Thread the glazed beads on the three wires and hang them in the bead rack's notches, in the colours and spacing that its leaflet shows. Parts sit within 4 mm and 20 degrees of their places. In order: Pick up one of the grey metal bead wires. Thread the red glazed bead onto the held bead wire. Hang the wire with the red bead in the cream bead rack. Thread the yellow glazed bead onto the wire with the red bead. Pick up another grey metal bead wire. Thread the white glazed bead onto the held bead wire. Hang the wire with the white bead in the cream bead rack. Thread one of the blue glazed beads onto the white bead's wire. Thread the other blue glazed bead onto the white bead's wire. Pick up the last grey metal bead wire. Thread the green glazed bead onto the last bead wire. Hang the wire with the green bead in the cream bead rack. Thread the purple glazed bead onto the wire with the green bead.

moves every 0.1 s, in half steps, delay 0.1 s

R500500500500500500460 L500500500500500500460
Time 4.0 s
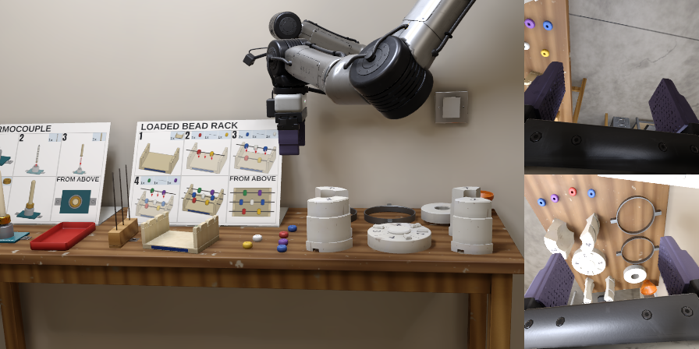C512 R514541691500600500516500599094e591523701 L513556593500600500484500401094e550516520

R500506493500500500460e501498504 L508502497500508500460
R498518484500500500460e500496510 L517502492500518500460
R494538465500506500500e500494510 L537506483500540500460
R490560443500516500460e497504490 L558508474500564500460
R497578422500528500460 L578510464500586500460
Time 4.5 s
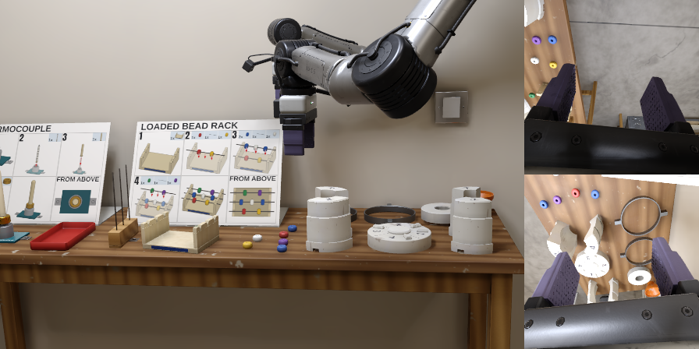C512 R513547686500600500519500598076e591522703 L518557590500600500464500407068e550515516

R513588410498538501500 L589512462500596500466
R542584412498548501500 L592514459499602498500
R574570422500552500500 L593514461497602500500
R602550436500552500500 L592512459491600504500
R619532452500552500500 L591512458484598512500
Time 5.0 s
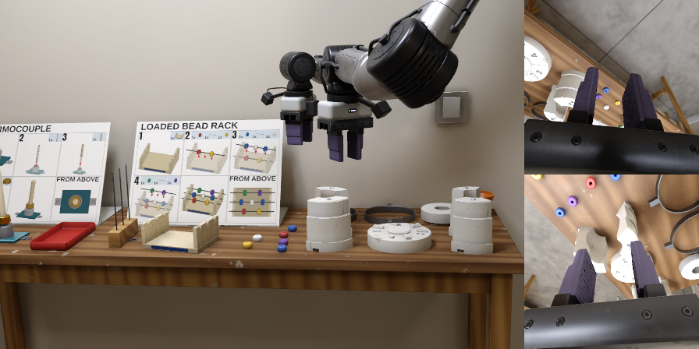C512 R526567663500600500559500581041e604534685 L543560579498600498403497476030e554508499

R627516466500552500500 L586512458476592521500
R627506476500552500500 L583512458469586533500
R629502479500546500500 L583510458463578545500
R630500481502538499500e631494478 L581508458462570556500e516526521
R611500485502524499500 L571506465465556556500e514532529
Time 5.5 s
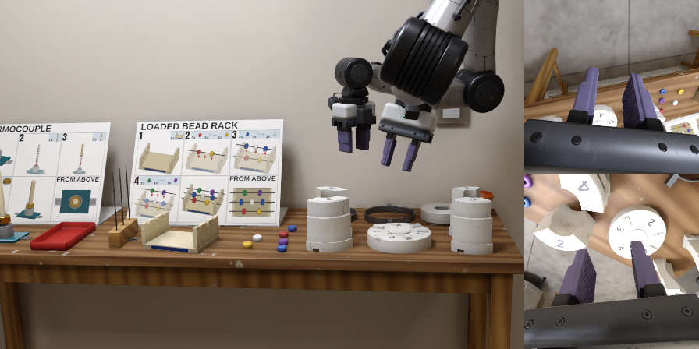C512 R556570656499600500585501552041e631538676 L563563568465592485415475546030e557509497

R582500489500512500500 L559504471470546550500e522534526
R558500491499506498500 L551502477474538542500e566540498
R551500492499504498500 L549502476474538542500e606538471
R544502492 L563502471470542550500e619530462
R532502493 L570500470467548557500e609520466
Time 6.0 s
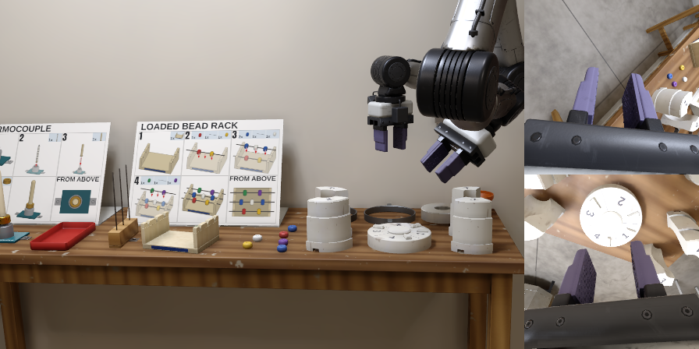C512 R575569654500600500590500543041e652534674 L578564561425564487455463581030e570518498

R516500498 L579500469464554562500e604508465
R506500498 L583500468460558564500e600498463
L583500471464556562500e597488463
L574500475469550555500e588482464
L558500481475538543500e565482474
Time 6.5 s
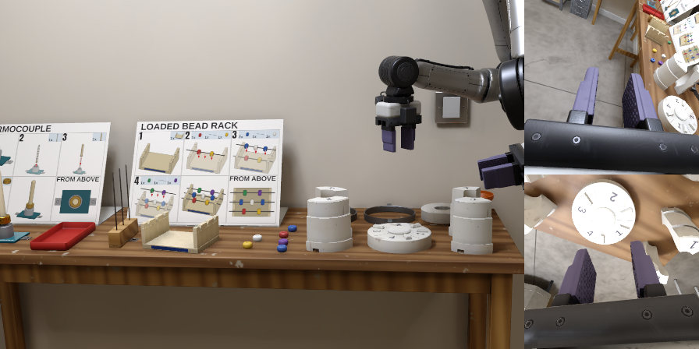C512 R578570653500600500590500543041e656533674 L598564553403516518515484598030e596519489

L543500488483526530500e542486483
L522500496490516517500e526490491
L509500498e516494491
Le506496495
hold
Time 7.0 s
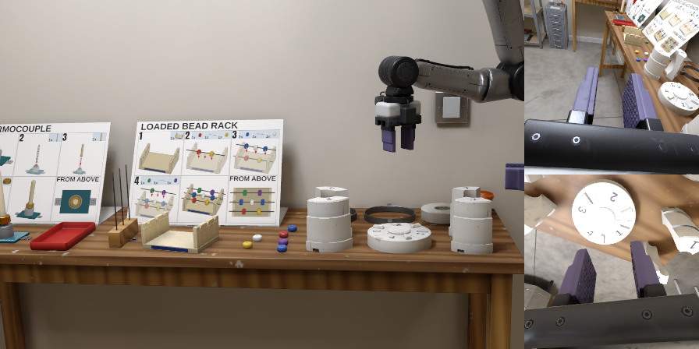C512 R578570653500600500590500543041e656533674 L606564551406500533533500594030e608516484

hold
hold
hold
B502500497
B506500490
B511500483
